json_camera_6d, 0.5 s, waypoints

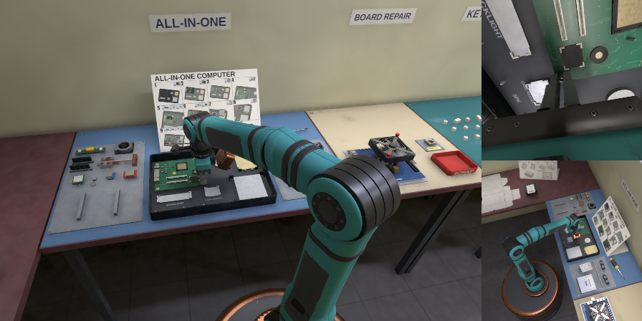R -133 67 1082, -3 76 65, -21 -64 74, 8. Camera 786, 3 -76 -65
{"arm": {"position": [-0.133, 0.067, 1.082], "rotation": [-0.977, 0.111, -0.180, -0.208, -0.642, 0.738], "gripper": 0.008}}

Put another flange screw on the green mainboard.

{"arm": {"position": [-0.133, 0.064, 1.080], "rotation": [-0.977, 0.117, -0.176, -0.210, -0.640, 0.739], "gripper": 0.007}}
